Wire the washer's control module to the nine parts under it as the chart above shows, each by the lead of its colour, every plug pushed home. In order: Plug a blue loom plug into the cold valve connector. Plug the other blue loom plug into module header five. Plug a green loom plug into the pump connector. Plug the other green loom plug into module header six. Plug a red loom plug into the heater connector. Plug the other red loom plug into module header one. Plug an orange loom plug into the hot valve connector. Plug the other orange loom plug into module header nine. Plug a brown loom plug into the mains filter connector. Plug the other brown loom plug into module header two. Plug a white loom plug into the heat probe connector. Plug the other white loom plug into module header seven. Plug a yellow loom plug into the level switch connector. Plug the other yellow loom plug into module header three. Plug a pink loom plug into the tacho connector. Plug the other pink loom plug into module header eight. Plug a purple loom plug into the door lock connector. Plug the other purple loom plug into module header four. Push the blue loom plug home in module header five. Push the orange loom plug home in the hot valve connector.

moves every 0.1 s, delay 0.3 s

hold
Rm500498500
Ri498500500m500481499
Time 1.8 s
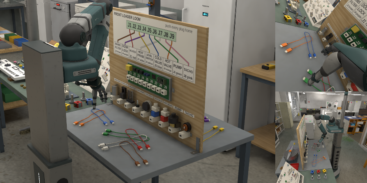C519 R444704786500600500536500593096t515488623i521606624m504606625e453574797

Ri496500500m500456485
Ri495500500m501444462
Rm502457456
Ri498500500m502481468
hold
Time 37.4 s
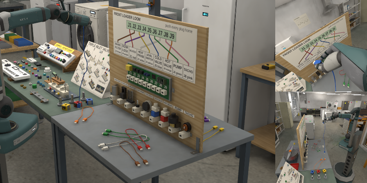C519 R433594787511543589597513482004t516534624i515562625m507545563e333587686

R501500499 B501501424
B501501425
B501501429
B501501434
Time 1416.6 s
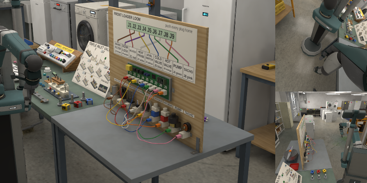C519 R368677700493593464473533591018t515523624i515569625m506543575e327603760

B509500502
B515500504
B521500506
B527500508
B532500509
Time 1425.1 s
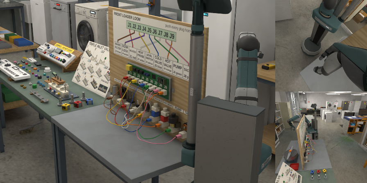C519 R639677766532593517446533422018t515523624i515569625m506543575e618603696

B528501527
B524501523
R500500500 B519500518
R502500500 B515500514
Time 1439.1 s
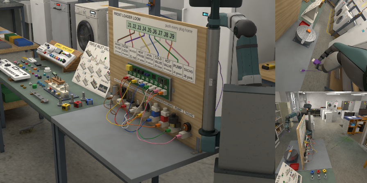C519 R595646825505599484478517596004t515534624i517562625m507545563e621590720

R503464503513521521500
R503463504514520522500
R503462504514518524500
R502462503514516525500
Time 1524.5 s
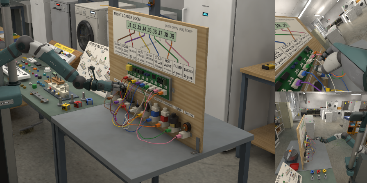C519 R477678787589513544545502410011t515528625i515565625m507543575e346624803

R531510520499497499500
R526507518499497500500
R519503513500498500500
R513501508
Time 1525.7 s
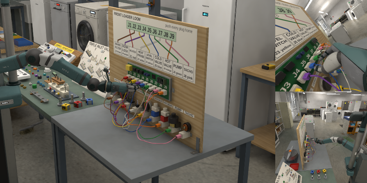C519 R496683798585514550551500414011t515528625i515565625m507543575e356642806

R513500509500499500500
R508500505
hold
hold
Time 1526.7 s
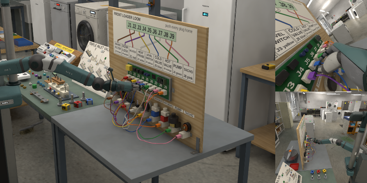C519 R502683802584514552552500415012t515528625i515565625m507543574e359651808

Ri500496500
hold
Rt500503500i500499500
Rt501514496i502489496m500500499
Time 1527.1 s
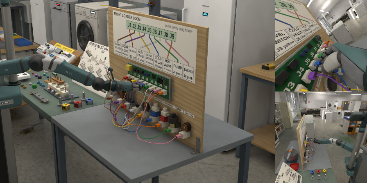C519 R502683802584514552552500415008t515529625i515561625m507543574e359651808

Rt502526491i504478491m500500497
Rt504533486i506471485
R499500500i506472486m500500497
Rm500500497
Rm500500497
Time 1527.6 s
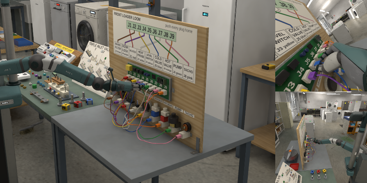C519 R502683803584514552552500415005t515531624i516558625m507544572e359651808

Rm500500497
hold
R500500500m500500497
R501500501
R502500502
R504500503m500500497
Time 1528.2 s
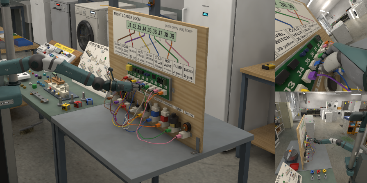C519 R502683803584514552552500415004t515532624i516558625m507544567e359651808

R505500504500499500500
R506500505
R506500505m500501499
R507501506
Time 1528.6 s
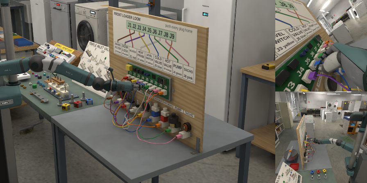C519 R502683803584514552553500415004t515532624i516558625m507544565e359652808

R507501507
hold
R507501506
hold
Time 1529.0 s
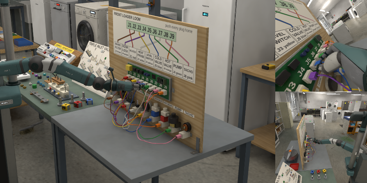C519 R503683803584514552553501415004t514533624i516559625m507545563e360653808

hold
R504501504t504527489i505473488
R502501503t504524491i505476490
R500501501t503521492i504478491
R499501499500500500500t502515495i503484494
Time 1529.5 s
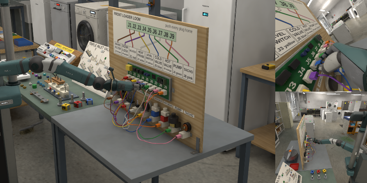C519 R503683803584514553553501415004t514533624i516559625m507545563e360653808

Rt501505498i501494498
Rt500499500i500501500
R500501500t499497500i499502500
Rt499495500i499504500
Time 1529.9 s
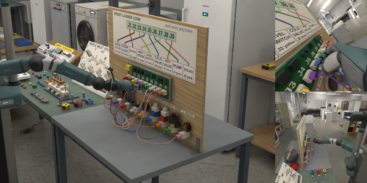C519 R503683803584514552553500415004t514533624i516560625m507545563e359652808

hold
Rt500498500m500500501
Rm500500502
R500499501i500501500m500499507
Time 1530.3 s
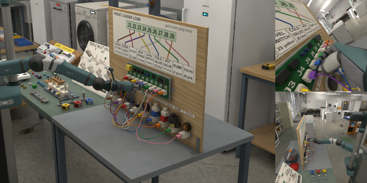C519 R503684803584514552553501415009t514530624i515563626m507545563e359652808

R500499501
hold
Rm499500503
hold
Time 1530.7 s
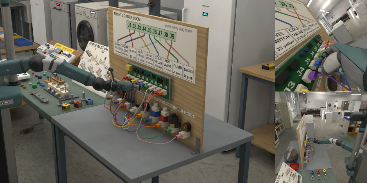C519 R503683803584514552553501415012t514528624i515565626m507544565e359652808

R499499499m499500502
R495499497
R489498493500501500500m500500503
R478498486500502500500t501500501
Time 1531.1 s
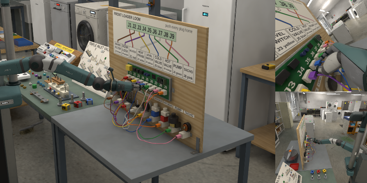C519 R503683803584514552553501415011t514528624i515565626m506543570e359652808

R469497479499503500500
R462500471499504501500m500500501
R459503464499506501500m500500501
R460507458499506502500
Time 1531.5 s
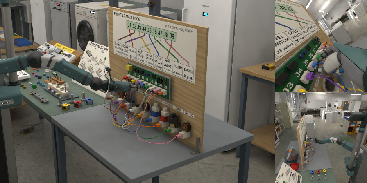C519 R497683800585514551551500414012t514528624i515566626m506543573e357644807

R463511456499507504500
R463513456499507504500
R462513456499507504500
R461513457499507504500
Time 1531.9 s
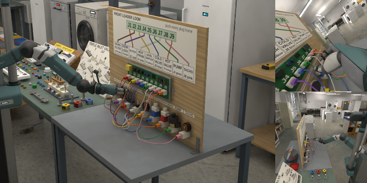C519 R482683787588515545545500411012t515528625i515566626m506543574e349629802

R459513459498507504500
R458513460499507505500
R457513462499507505500
R455513464499507504500
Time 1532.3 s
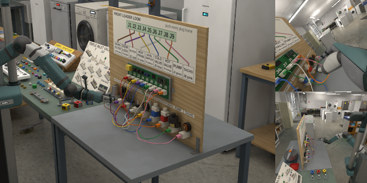C519 R464690766592522534534501406012t515528625i515566626m506543574e343622795

R454513465499508504500
R452514467500508505500
R453513470500507505500
R460511476499506504500
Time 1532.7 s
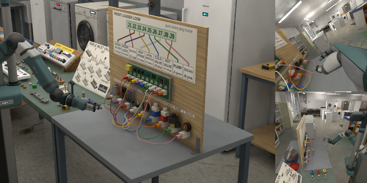C519 R445695750593528523524501403012t515528625i515566626m506543574e336616789

R470509483500505503500
R484505490
hold
hold
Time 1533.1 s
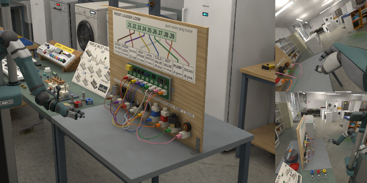C519 R425701737593534513513501401012t515528625i515566626m506543574e329612784

hold
hold
B501500501
B507500507
B519500518
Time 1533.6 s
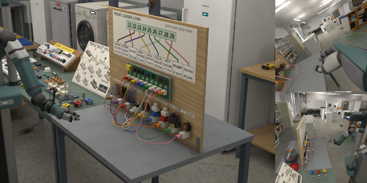C519 R421702735593535511511502401012t515528625i515566626m506543574e328612783

B533501531
B545502543
R501501500 B554503551
R501500501 B559503555
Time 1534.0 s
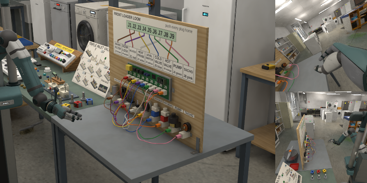C519 R425702735593535513514502401012t515528625i515566626m506543574e330612781

R501500501 B561503556
B560503555
B555503551
B547502543
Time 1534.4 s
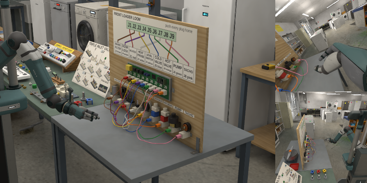C519 R448702738589535528529502404012t515528625i515566626m506543574e345612770

B536502532
R498499500 B524501521
B511501509
R499499499
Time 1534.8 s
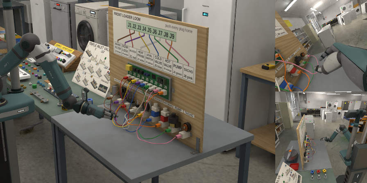C519 R469703744584536541543502410012t515528625i515566626m506543574e364612760

hold
hold
hold
hold
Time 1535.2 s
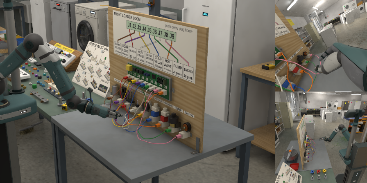C519 R473702745583535543545502411012t515528625i515566626m506543574e369612757

hold
R508503508500498500500 B500500500
R516507516500497499500
R520510520499496499500
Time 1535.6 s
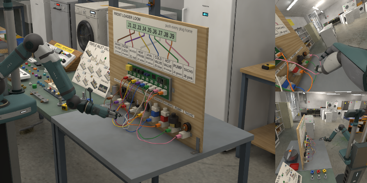C519 R473702745583535543545502411012t515528625i515566626m506543574e369612757

R521510522499496499500
R521509522500496499500
R522510522500496499500
R523510520500496500500
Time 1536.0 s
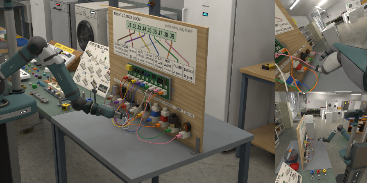C519 R480706752581535546549501413012t515528625i515566626m506543574e373616759

R524510519500497500500
R524509517500497499500
R525510516500497499500
R527511513500498500500
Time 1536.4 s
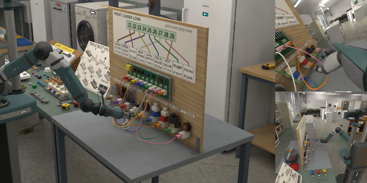C519 R490710761579534551554501416012t515528625i515566626m506543574e379623762

R527511508500498500500
R528511501
R528512494500501500500
R526513489
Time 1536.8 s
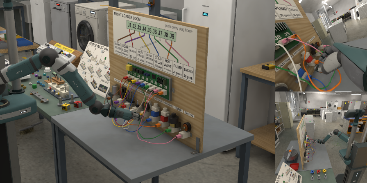C519 R501715767577534554558500418012t515528625i515566626m506543574e385632765

R524513488
R517512490500501500500
R510511493
R506509496
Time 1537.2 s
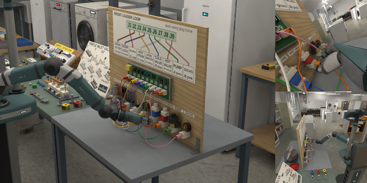C519 R513720765577534554557500418012t515528625i515566626m506543574e390644765

R505509497
R505510498
R505509499500500500500
R503505499
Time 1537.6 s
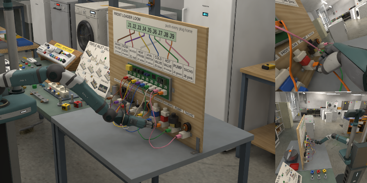C519 R518724763578534553556500417012t515528625i515566626m506543574e392653764

hold
hold
hold
R507500505500499500500
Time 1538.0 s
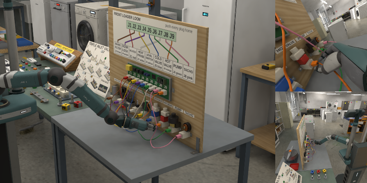C519 R520728763578534553556500417012t515528625i515566626m506543574e393658763

R512500509i500500499
R509501507500499500500
hold
hold
hold
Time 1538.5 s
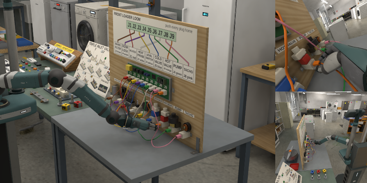C519 R522728764577534554557500418011t515528625i515566625m506543574e394661764

Rt500506500i500498501
hold
Rt500506500i500497501
Rt500501500i500495500
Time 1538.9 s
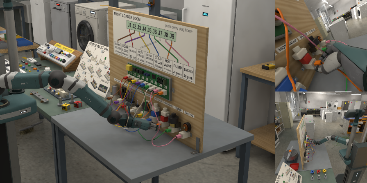C519 R523728765577534554557500418011t515528625i515565625m506543574e394661764

Ri500494500
Rt501508498i501493498
Rt502521493i503482493m500500498
Rt503532487i505472487m500500497
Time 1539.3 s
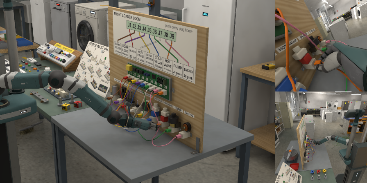C519 R523728765577534554557500418006t515532625i515563626m506543574e394661764

Rt504534485i506470485
Rm500500497
Rm500500497
Rm500500497
Rm500500497
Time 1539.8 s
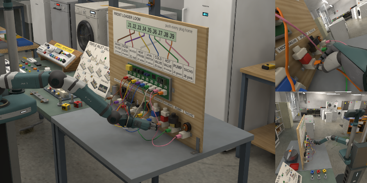C519 R523728765577534554557500418003t515534625i516560626m506543572e394661764

hold
R502500501m500500497
R503500502
R504500503m500500497
R505500504
R506499505500499500500
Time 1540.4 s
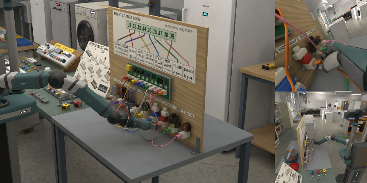C519 R523728765577534554557500418003t515534625i516560625m506544567e394662764

R507500505m500501498
R507500506
R507500506
hold
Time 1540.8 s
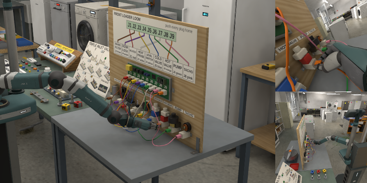C519 R523728765577534554557500418003t514534625i516560625m506544564e394663765

R507500506
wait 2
R505501504t505529488i505474488
R503501502t504526490i504477490
R501501500500500499500t504524491i504478491
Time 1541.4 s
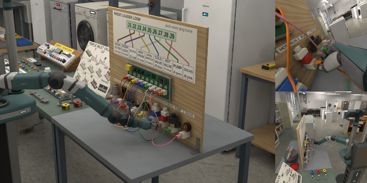C519 R524727766577534554558501418003t513534624i516560625m506545563e394663765

R500500500t503522492i502479492
R500498500t501516494i498484494m500500503
Rt501503498i499495498m500499506
R501500499500500500500t501495500i498503500m500499510
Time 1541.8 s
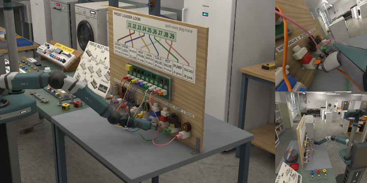C519 R523728765577534554557500418004t515534625i519561626m506545563e394662765

Rt501494500i498505500m500499509
Rt501495500i498505500m500498504
Ri498504500m500500502
Rt500499500i498503499
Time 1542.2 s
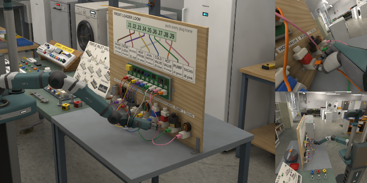C519 R524728765577534554557500418007t515531624i516562626m507543570e394662765

R499500502
hold
hold
hold
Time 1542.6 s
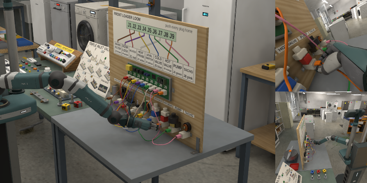C519 R524728765577534554557500418013t515527624i515567625m507543574e394662764

R497496497i500499501
R493491495
R488486493500501500500
R485484494i500498500
R481482497
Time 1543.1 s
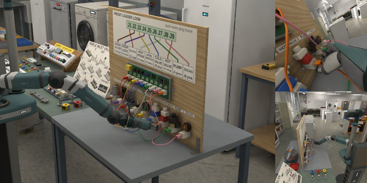C519 R523728765577534554557500418013t515527624i515568625m507543574e394661764

R480482500
R487489501
R496496501
hold
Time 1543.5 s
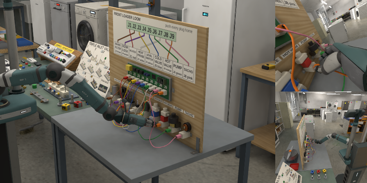C519 R517721763578534553556500417012t515527624i515566626m507543574e391649764

hold
hold
hold
hold
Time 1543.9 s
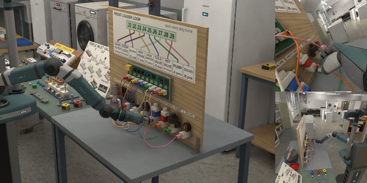C519 R513718763578534553556500417012t515527624i515566626m507543574e390644764

R498499501
R487495504
R476490507500499500500t500495500i500506500
R470487505t500483500i500517500
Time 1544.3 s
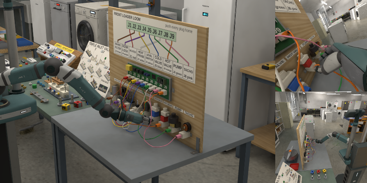C519 R513718763578534553556500417012t515527624i515566626m507543574e390644764

R472488503t500484500
R483493501
hold
hold
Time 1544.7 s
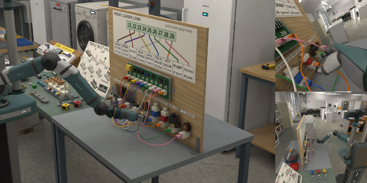C519 R505714765577534553557500418020t515522625i515572626m507543574e386636764

hold
hold
R500499500
R499499499
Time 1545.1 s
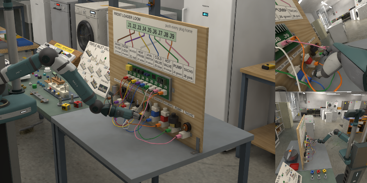C519 R500712765577534553557500418037t515511624i515582626m507543574e384632765

R490495495500501500500
R478490490500502500500
R468484486500503500500
R463481484500503500500
R462480483501504499500
